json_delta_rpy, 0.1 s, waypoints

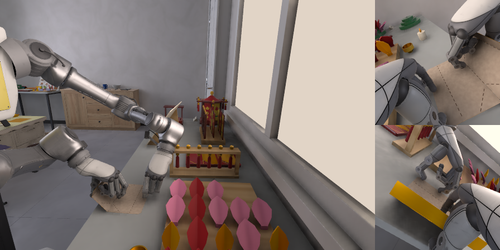R 441 143 11, 7 1 -100, 97 24 7, 27, tips 15 21 122, 17 81 124, 7 47 80, -11 44 72. L 535 219 5, -27 -7 -96, -24 97 0, 26, tips 15 -21 122, 16 -81 124, 7 -47 80, -11 -43 71. Base. Camera 833 -303 412, -28 92 -27, 96 29 2

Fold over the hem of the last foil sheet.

{"right": {"position": {"x": 0.9, "y": 0.1, "z": 0.1}, "grip": 0.25, "thumb": {"thumb_x": 0.3, "thumb_y": 0.2, "thumb_z": 0.3}, "index": {"index_x": 0.0, "index_y": 0.8, "index_z": 0.7}, "middle": {"middle_x": 0.0, "middle_y": 0.0, "middle_z": -0.7}, "ring": {"ring_x": 0.0, "ring_y": 0.7, "ring_z": -0.5}}, "left": {"position": {"x": -28.0, "y": -6.3, "z": 5.0}, "rotation": {"roll": -0.4, "pitch": 0.1, "yaw": 0.5}, "thumb": {"thumb_x": 0.3, "thumb_y": 0.4, "thumb_z": 0.1}, "index": {"index_x": -0.5, "index_y": -0.5, "index_z": 0.8}, "middle": {"middle_x": 0.0, "middle_y": -0.2, "middle_z": 0.2}, "ring": {"ring_x": 0.0, "ring_y": -0.1, "ring_z": 0.5}}, "base": {"forward": 0.0, "left": 0.1, "turn_left": 0.0}}
